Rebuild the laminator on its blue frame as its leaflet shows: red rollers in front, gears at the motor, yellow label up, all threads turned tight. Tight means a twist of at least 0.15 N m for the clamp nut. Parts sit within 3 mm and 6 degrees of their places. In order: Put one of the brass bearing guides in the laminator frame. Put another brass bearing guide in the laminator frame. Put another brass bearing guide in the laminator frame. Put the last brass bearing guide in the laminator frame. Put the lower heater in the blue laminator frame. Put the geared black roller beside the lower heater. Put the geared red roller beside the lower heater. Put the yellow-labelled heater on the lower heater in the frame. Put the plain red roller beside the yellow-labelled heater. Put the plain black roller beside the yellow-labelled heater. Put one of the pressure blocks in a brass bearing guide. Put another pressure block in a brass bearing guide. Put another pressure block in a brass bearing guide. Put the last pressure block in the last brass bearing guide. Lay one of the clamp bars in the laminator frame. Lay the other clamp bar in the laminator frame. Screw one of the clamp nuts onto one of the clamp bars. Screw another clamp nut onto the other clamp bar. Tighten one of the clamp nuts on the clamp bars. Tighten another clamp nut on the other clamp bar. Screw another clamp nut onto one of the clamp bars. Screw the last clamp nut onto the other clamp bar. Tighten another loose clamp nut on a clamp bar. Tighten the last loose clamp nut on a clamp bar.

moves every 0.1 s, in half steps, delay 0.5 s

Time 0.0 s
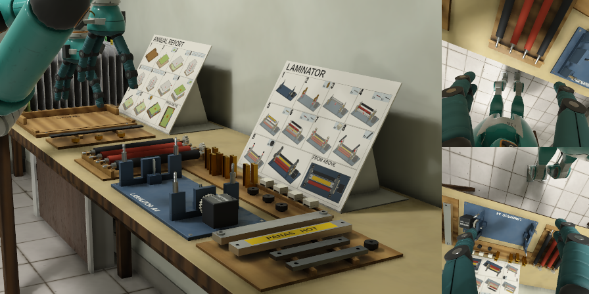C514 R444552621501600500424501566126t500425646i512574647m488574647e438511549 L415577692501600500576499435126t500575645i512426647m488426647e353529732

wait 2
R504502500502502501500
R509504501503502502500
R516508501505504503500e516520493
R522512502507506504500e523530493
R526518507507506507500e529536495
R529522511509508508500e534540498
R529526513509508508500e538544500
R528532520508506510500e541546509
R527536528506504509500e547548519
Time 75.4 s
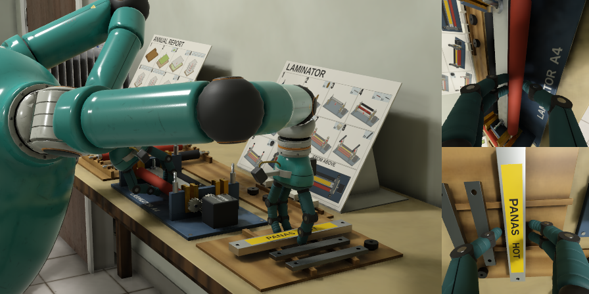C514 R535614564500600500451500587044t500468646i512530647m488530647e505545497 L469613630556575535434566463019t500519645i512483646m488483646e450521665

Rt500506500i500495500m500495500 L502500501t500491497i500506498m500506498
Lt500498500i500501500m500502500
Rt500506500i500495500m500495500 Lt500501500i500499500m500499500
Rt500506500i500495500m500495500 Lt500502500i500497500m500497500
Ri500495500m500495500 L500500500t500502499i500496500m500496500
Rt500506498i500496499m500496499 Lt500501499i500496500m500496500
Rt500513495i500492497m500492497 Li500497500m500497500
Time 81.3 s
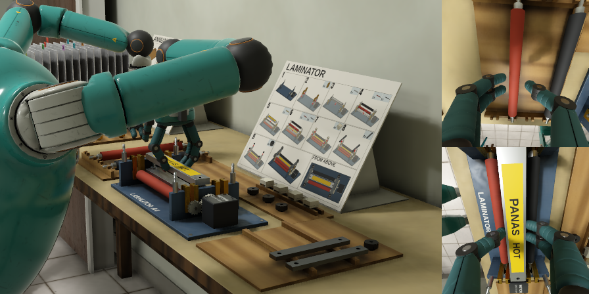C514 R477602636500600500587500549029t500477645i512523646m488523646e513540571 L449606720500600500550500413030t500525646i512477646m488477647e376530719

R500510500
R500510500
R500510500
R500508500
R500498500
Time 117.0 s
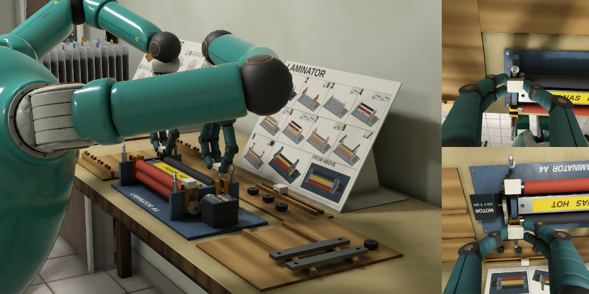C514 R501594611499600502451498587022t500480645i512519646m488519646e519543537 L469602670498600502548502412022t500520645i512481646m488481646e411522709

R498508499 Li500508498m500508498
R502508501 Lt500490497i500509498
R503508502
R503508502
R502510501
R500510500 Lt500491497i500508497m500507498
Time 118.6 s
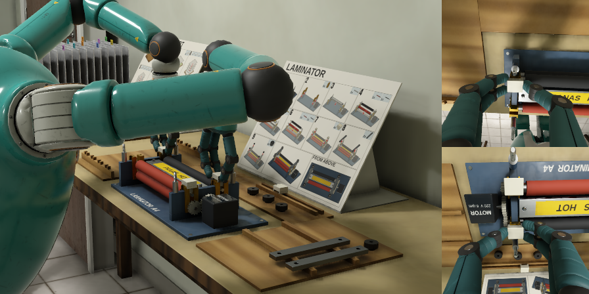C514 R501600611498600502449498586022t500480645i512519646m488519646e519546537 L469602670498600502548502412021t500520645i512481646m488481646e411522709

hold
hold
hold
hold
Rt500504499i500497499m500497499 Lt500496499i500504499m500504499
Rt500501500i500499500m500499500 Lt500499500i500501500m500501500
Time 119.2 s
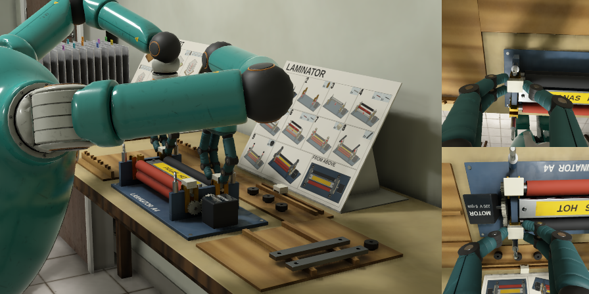C514 R501600611498600502449498586021t500480645i512519646m488519646e519546537 L469602670498600502548502412021t500519645i512481646m488481646e411522709

Rt500499500i500501500m500501500 Lt500501500i500499500m500499500
Rt500497500i500503500m500503500 Lt500502500i500497500m500497500
Rt500496500i500504500m500504500 Lt500504500i500496500m500496500
R501500498t500496500i500504500m500504500 Lt500503500
Rt500497500m500502500
R500500500t500498500m500501500 Lt500501500
R500494500m500501500 L500492500t500501500
R500480500 L500478500t500501500
R507466507 L500464504500494500500t500501500
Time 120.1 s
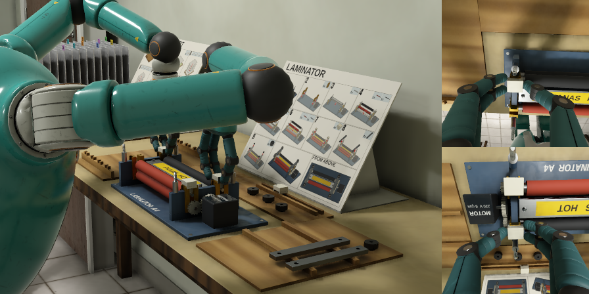C514 R501600611498600502449498586027t500477646i512522646m488522646e519547537 L469602670498600502548502412027t500522645i512478647m488478646e411522709

R524456522 L499456513500482500500
R547462538 L501460524500470500500
R566484553499502497500 L503472533501464498500
R578504564 L503482537501460498500
R581512567499502497500e495506565 L502490539500458500500e481494505
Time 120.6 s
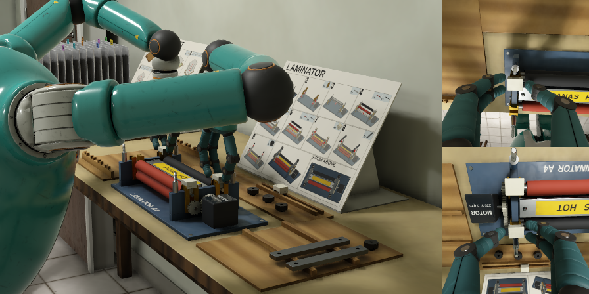C514 R502597610498600502449498586033t500474646i512525647m488525646e519545538 L468599670498600502548502413031t500525645i512476647m488476647e410520709

R582514565e493504569 L500492538500458500500
R579516563500500496500e490508569 L502492534501458498500
R568526554499500494500e488512565 L502494534501458498500
R549540539 L501494536498458499500
R529546522 L501494536498458499500
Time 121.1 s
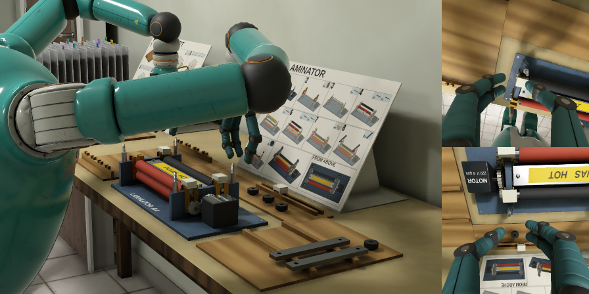C514 R517592623498600501449498586033t500474646i512525647m488525646e519545551 L469591678499600502573502432032t500525645i512476647m488476647e404518711

R511542509 L502496534500458500500
R503524502 L502492534501458498500
L501494536501458498500
L502494539500458500500
L503494542500458500500
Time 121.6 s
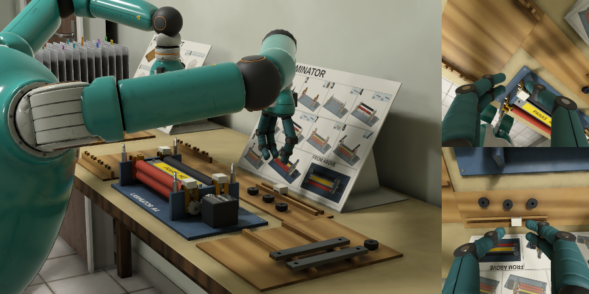C514 R534600637500600500450500587033t500474646i512525647m488525646e516549566 L469589688499600500594501466032t500525645i512476647m488476647e400518712

L502494539500462500500
L501494533500470500500
L500496523500482500500e497496498
L501498510500492500500
hold
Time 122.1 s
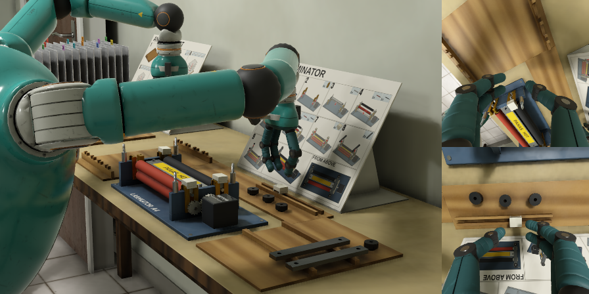C514 R535604637500600500450500587033t500474646i512525647m488525646e516551565 L470587698500600500600500505032t500525645i512476647m488476647e397519713

hold
hold
R497514501500502500500
R496528500
R497538498500502500500
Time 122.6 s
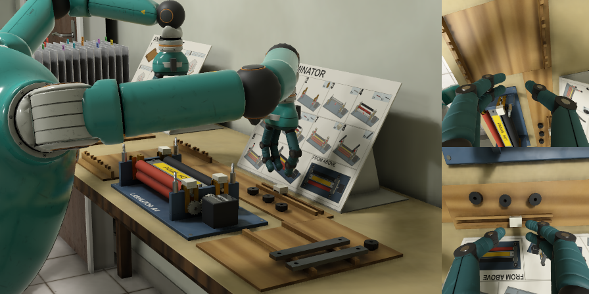C514 R535604637500600500450500587033t500474646i512525647m488525646e516551565 L470586704500600500597500525032t500525645i512476647m488476647e397519713

R498538499
R500532500
R500522500
hold
hold
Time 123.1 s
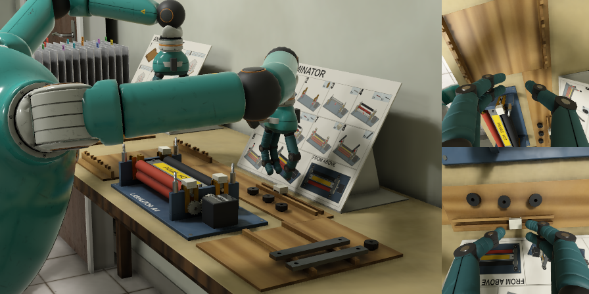C514 R534607637501600500451500587033t500474646i512525647m488525646e517552565 L470586704500600500597500525032t500525645i512476647m488476647e397519713

R500500500
hold
R500500500t500505500i500496500m500496500
Ri500495500m500495500
Rt500505500i500495500
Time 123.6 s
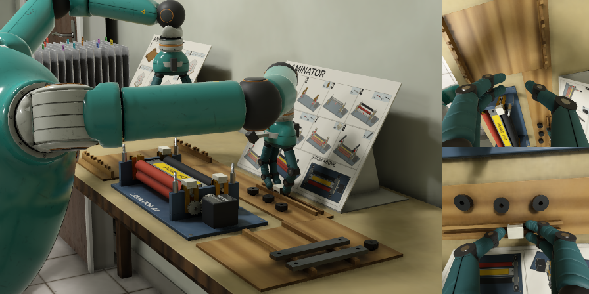C514 R534614637501600500451500587033t500474646i512525647m488525646e517556565 L470586704500600500597500525032t500525645i512476647m488476647e397519713

Rt500501500i500499500m500499500
Rt500505498i500497499m500497499
Rt500510496i500493498m500493498
R500498500t500513495i500490497m500490497
R500486500
R500468500
R497444501e498462503
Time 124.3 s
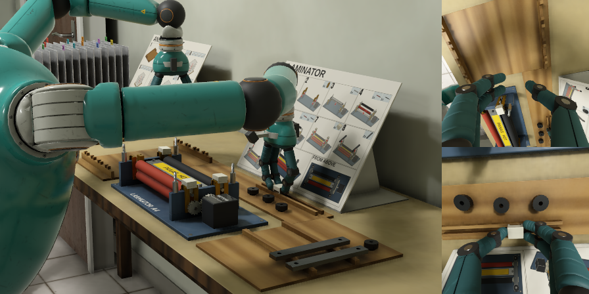C514 R534614637501600500451500587025t500479646i512521647m488521646e517556565 L470586704500600500597500525032t500525645i512476647m488476647e397519713

R492426502t500510497
R469420509m500492498
R440430517
R419450525
R406472527t500509497i500492498m500493498
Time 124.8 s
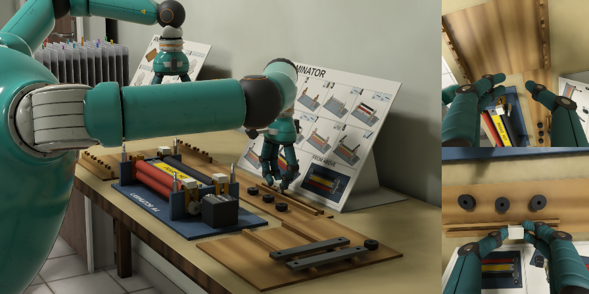C514 R534609637501600500451500587021t500481645i512519646m488520646e517552565 L470586704500600500597500525032t500525645i512476647m488476647e397519713

R402490526501500503500i500493498
R398498529e488490528
R399502530t500508498e484494537
R401502528m500494498e481496542
R399502527502500501500e479494541
